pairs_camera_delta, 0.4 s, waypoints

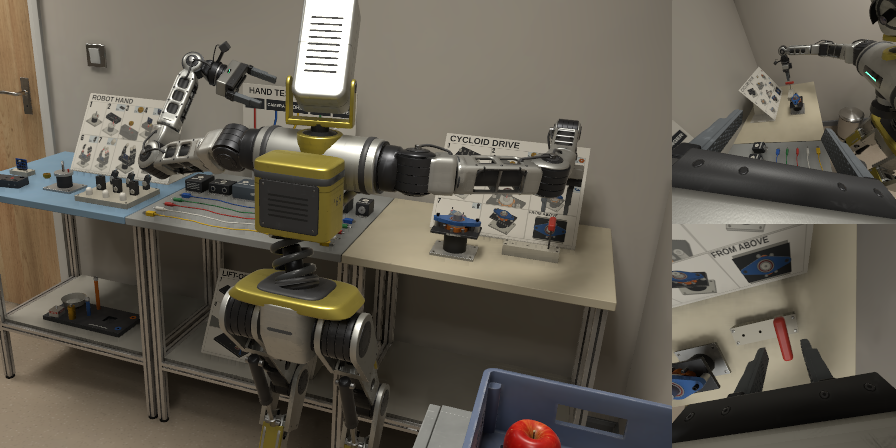R 584 -41 1772, -4 94 35, 94 15 -31, 46. L -197 -367 1830, 94 35 -4, -29 69 -66, 110. Base. Camera 704, 3 -94 -35

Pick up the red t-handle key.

R: position x=-3 y=+80 z=+31 rotation rx=-0.2 ry=+0.1 rz=-0.5
